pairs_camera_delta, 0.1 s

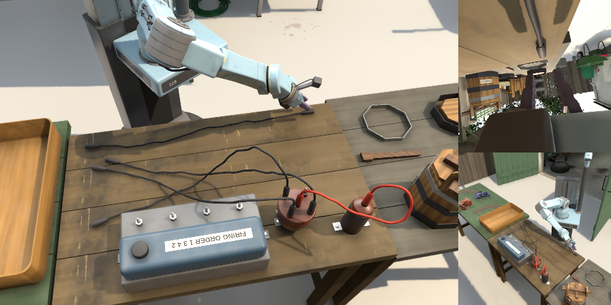R 250 -150 1166, 70 32 64, -16 -80 57, 28. Base. Camera 923, 0 -58 -82

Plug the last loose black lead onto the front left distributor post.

position x=+0 y=+2 z=+8 rotation rx=+0.4 ry=+0.8 rz=-0.5 | base forward=+0 left=+0 turn_left=+0.0
